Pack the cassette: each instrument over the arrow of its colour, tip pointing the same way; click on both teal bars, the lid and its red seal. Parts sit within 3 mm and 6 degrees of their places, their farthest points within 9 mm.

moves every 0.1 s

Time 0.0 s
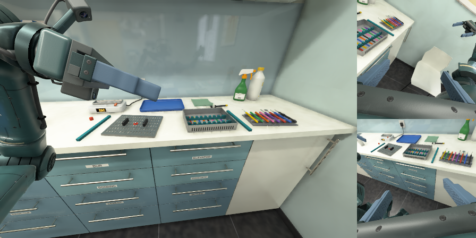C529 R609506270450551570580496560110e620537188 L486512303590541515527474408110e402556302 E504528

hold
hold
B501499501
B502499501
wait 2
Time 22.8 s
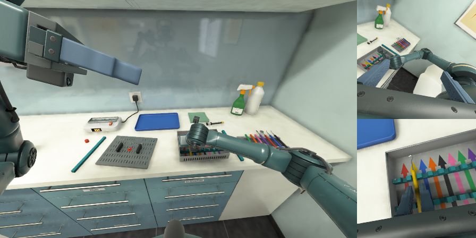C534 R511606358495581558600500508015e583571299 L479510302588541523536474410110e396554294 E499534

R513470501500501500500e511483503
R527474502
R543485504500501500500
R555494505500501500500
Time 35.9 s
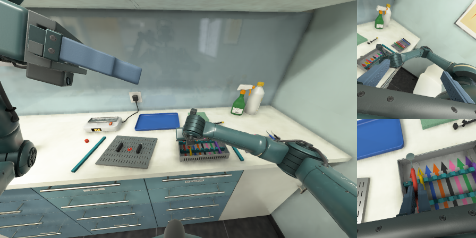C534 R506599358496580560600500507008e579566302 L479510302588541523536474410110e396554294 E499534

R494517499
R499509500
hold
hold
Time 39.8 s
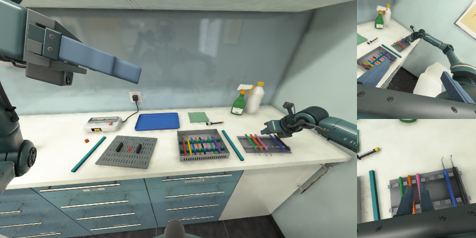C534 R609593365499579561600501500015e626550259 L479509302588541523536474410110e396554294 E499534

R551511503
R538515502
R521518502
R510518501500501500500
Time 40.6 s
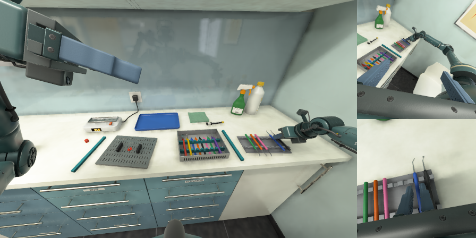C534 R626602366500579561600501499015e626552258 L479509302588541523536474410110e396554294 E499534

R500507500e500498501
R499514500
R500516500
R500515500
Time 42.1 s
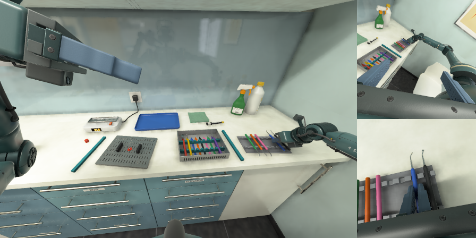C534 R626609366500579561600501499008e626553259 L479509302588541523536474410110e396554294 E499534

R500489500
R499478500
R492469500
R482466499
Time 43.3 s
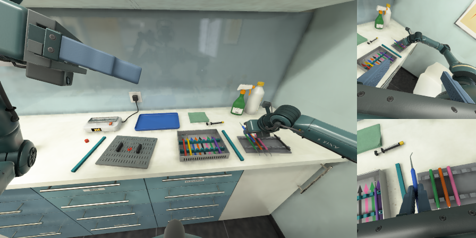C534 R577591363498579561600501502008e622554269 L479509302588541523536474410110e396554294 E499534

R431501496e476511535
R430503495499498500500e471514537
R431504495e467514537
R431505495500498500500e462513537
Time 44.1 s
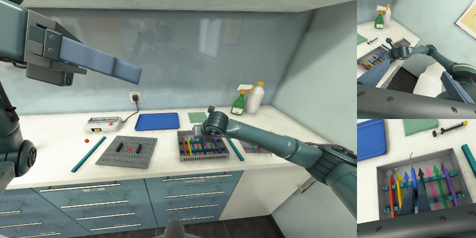C534 R523596359496580560600500507008e593564296 L479509302588541523536474410110e396554294 E499534

R478520498
R490520499
R497513500
hold
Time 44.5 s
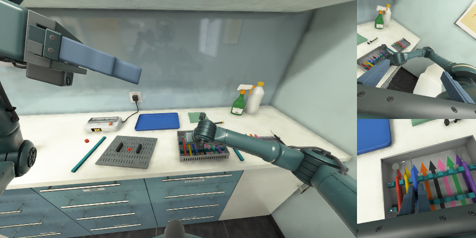C534 R516603359495580560600501508008e588568297 L479509302588541523536474410110e396554294 E499534

hold
hold
R501506500
R500513500
R500516500
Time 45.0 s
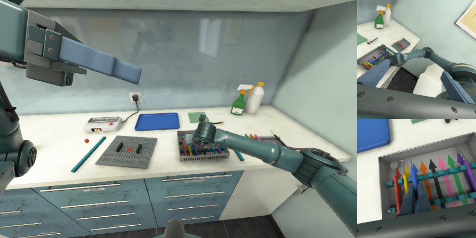C534 R517606359495580560600501508008e588569297 L479509302588541523536474410110e396554294 E499534

R499514499
R500509499
hold
hold
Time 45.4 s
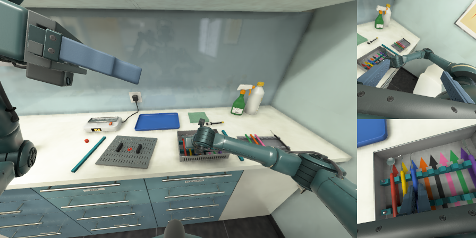C534 R516610359495580560600501508008e588571296 L479509302588541523536474410110e396554294 E499534

R500500500500500499510
R500500500500500499507
R500500500500500500500
hold
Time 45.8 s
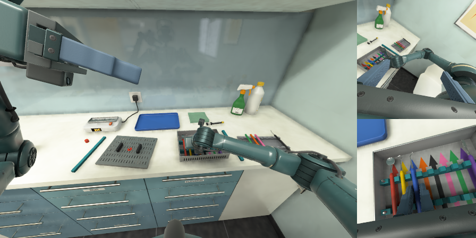C534 R517610359495580560600500508015e588571296 L479509302588541523536474410110e396554294 E499534

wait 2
R500498500
R500488500
R502477501
R510469501
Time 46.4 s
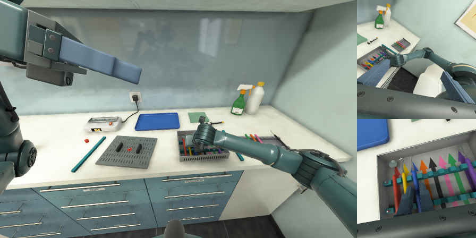C534 R517605359495580560600501508015e588569297 L479509302588541523536474410110e396554294 E499534

R521468502e517481498
R540474503500501500500e531481488
R555484504500502500500
R566490504
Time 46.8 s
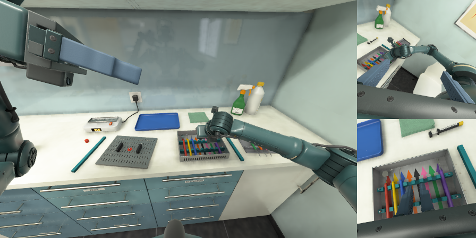C534 R532595360496580560600501506015e600562292 L479510302588541523536474410110e396554294 E499534

R570492505500502500500
R572493505
R571495505500502500500
R572497505
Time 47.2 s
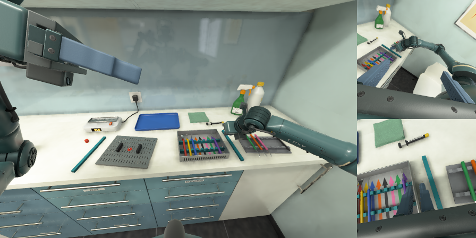C534 R561592362497580560600501504015e616557277 L479509302588541523536474410110e396554294 E499534

R572500505500502500500
R572501505e520483468
R572503505500502500500
R572503505
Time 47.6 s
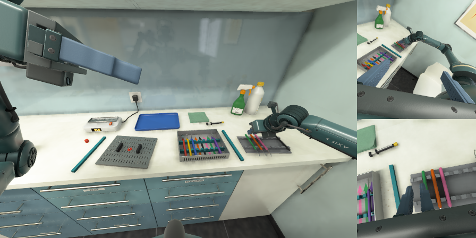C534 R591592364498580561600501502015e625551263 L479509302588541523536474410110e396554294 E499534

R571505505500502500500
R571506505
R567508505
R556511504500501499500
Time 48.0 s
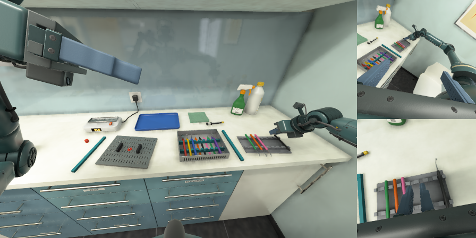C534 R620594366499580561600501500015e627549258 L479509302588541523536474410110e396554294 E499534

R543515503501502499500
R524519502
R511519500
R502513500
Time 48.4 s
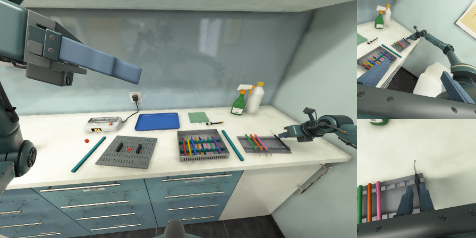C534 R632601366501579561600501498015e626551258 L479509302588541523536474410110e396554294 E499534

R501505500
hold
hold
R499507500
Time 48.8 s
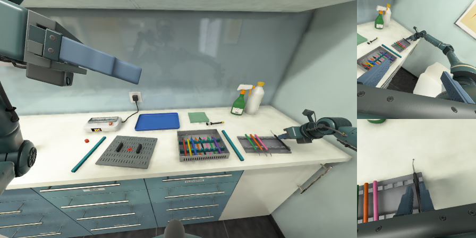C534 R633602366501579561600500498015e626551258 L479509302588541523536474410110e396554294 E499534

R500514500
R500518500
R500515500
R500509500
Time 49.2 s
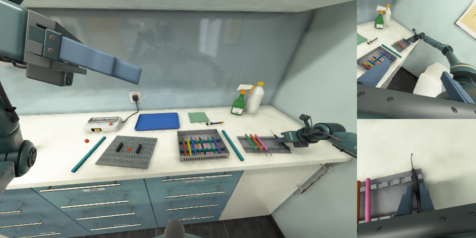C534 R633609366501579561600500498015e626553259 L479509302588541523536474410110e396554294 E499534

hold
R500500500
hold
R500500500500500500485
hold
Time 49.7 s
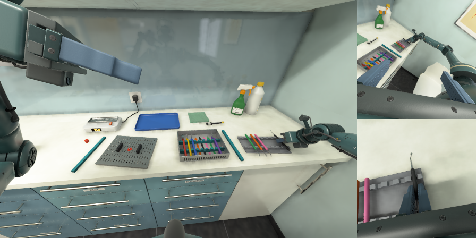C534 R633609367501579561600500498009e626554259 L479509302588541523536474410110e396554294 E499534

hold
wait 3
R500498500
R500488500
R499477500
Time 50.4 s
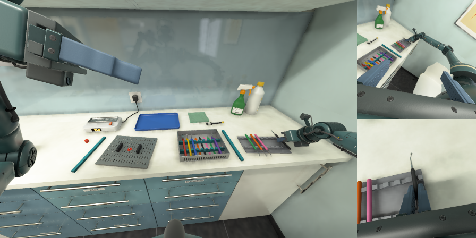C534 R633606367501579561600500498008e626553259 L479509302588541523536474410110e396554294 E499534

R492469499
R480469499
R464478498500499500500
R450489497499498500500
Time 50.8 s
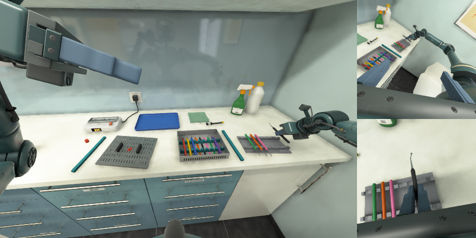C534 R622596366500579561600500499008e627550257 L479509302588541523536474410110e396554294 E499534

R441497496
R438500496500498500500
R436502496e495502513
R436501496500498501500e493506516
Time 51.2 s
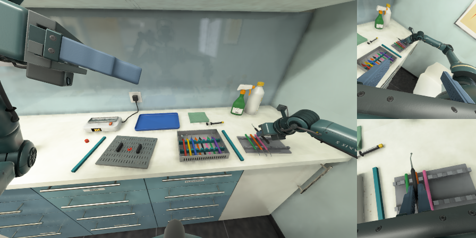C534 R596596364499579561600500501008e626551260 L479509302588541523536474410110e396554294 E499534

R436500496e490508521
R436501495499498500500
R437500496
R437500496500498500500
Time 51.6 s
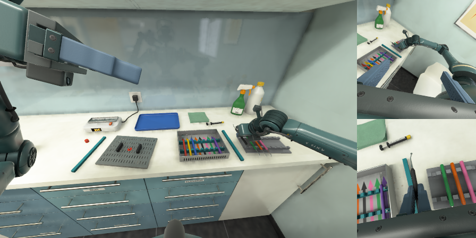C534 R570596363498580560600500503008e620555270 L479509302588541523536474410110e396554294 E499534

R436501496500498501500
R437500496500498501500
R437500496500498500500
R439501496500498500500e465509533
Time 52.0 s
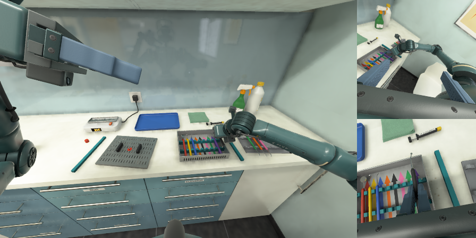C534 R544596361496580560600501506008e609561284 L479509302588541523536474410110e396554294 E499534

R447506497
R459511497500499500500
R476518498
R489520499
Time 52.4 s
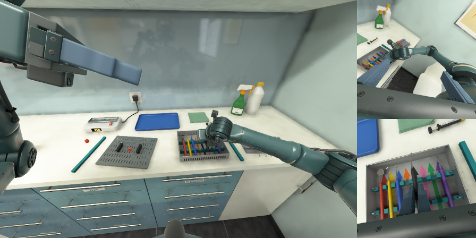C534 R529602360495580560600500507008e598565292 L479510302588541523536474410110e396554294 E499534

R497513500
hold
hold
R501507499
R501514499
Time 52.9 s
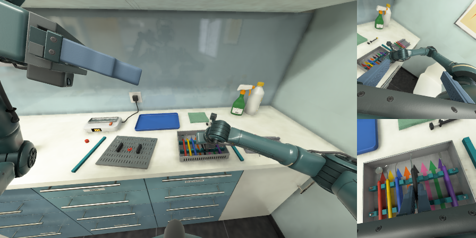C534 R528604360495580560600501508008e597567292 L479510302588541523536474410110e396554294 E499534

R500517500
R500514500
hold
R500503500
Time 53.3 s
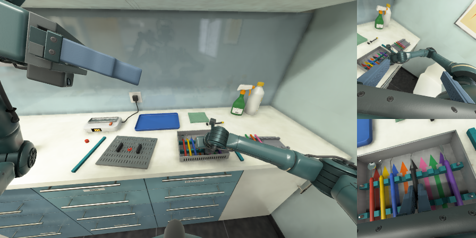C534 R528610360495580560600501508008e597570291 L479510302588541523536474410110e396554294 E499534

hold
hold
R500500500500500500510
R500500500500500500507
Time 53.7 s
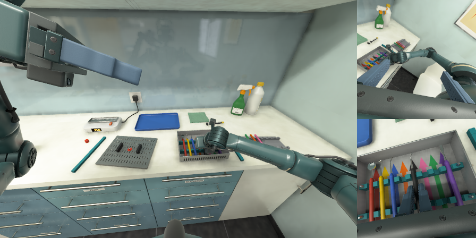C534 R528610360495580560600501507015e597570291 L479510302588541523536474410110e396554294 E499534

hold
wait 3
R500498500
R500488500
R502478500499500500500
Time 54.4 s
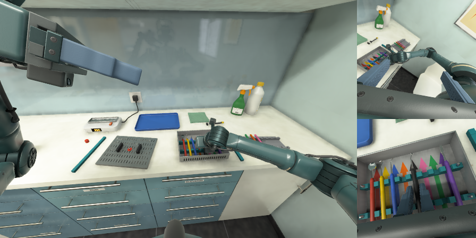C534 R528609360495580560600501507015e597569291 L479510302588541523536474410110e396554294 E499534

R509471501497500500500
R520472502494501499500
R536479503490502499500
R551491504486502499500
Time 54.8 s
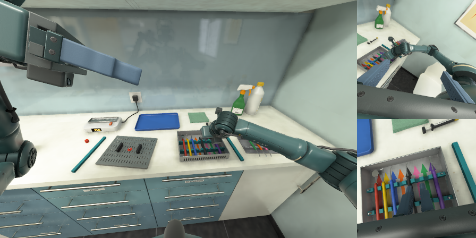C534 R536598361496584554600500506015e601563291 L479510302588541523536474410110e396554294 E499534

R559498505483502500500
R562499505483503500500
R562499505482503499500
R562499505482503499500
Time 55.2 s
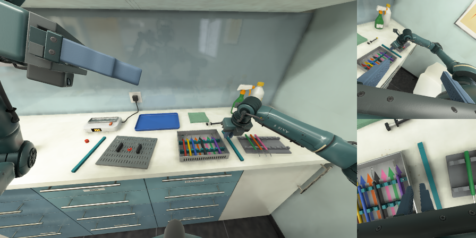C534 R562597362498595532600501502015e608557286 L479510302588541523536474410110e396554294 E499534

R562499505482503500500
R560499504484503500500
R551504503486502499500
R539509502489501499500
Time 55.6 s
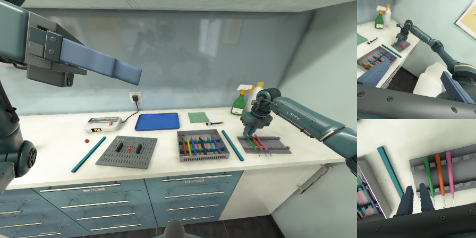C534 R586597364498600509600502498015e608553288 L479510302588541523536474410110e396554294 E499534

R524515502493501499500
R512518501
R503514500499500499500
hold
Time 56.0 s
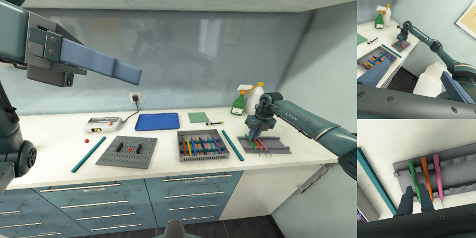C534 R592603364499600502600501497015e606554289 L479510302588541523536474410110e396554294 E499534

hold
hold
R500507500
R500514500
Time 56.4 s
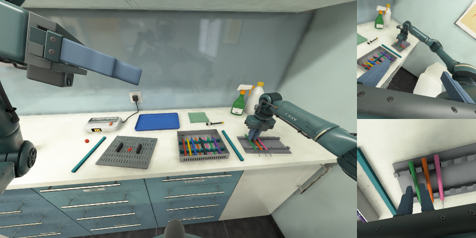C534 R592604364499600502600501497015e606555290 L479510302588541523536474410110e396554294 E499534

R499518499
R499515499499499500500
R499509499
hold
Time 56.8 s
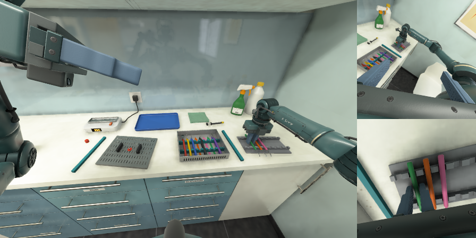C534 R592610364499600501600501498015e605557289 L479510302588541523536474410110e396554294 E499534

hold
hold
R500500500500500500485
hold
hold
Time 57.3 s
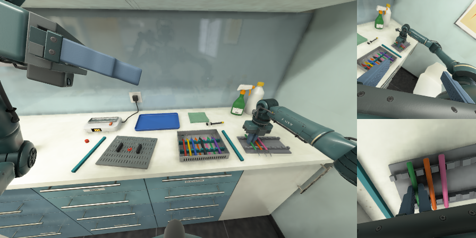C534 R592610364499600501600501498009e605557289 L479510302588541523536474410110e396554294 E499534

hold
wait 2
R500494500
R500484500
R498475500500496500500
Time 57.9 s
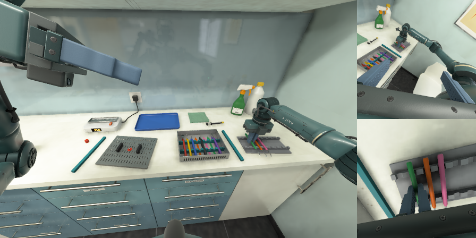C534 R592608364499600501600501498008e605556289 L479510302588541523536474410110e396554294 E499534

R493471500500488500500
R487474499500477500500
R481481498500466500500
R478491497499459500500
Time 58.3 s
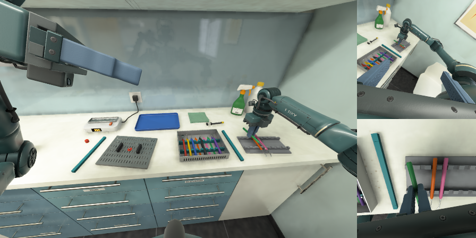C534 R587597364499600501596500528008e605552291 L479510302588541523536474410110e396554294 E499534

R476497497499457500500
R476500497500457500500
R476500496500457500500
R476500497500457501500
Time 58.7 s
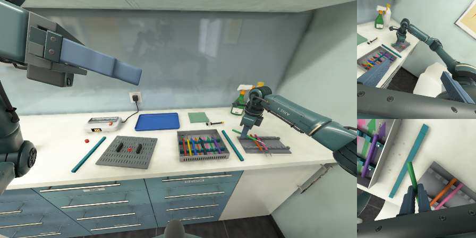C534 R577597362500600501562500579008e603552292 L479510302588541523536474410110e396554294 E499534

R476500497499457501500
R477501497500457500500
R476501497500456500500
R476500497500456501500
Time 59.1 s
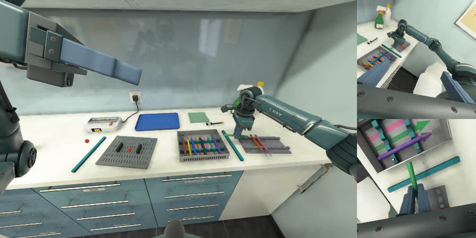C534 R567597361500600500504500600008e601552294 L479510302588541523536474410110e396554294 E499534

R476500497500457501500
R477501497500457500500
R476501497500456500500
R476500497500456500500
